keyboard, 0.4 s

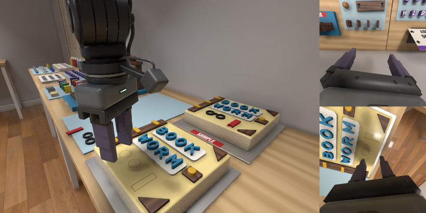R -80 181 248, 1 100 0, -36 0 -93, 41. L -307 20 1225, 0 100 0, -50 0 87, 94. Base. Camera 287, 0 39 92, 100 1 0

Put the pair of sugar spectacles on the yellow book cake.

R> a58 f8 w71 e14
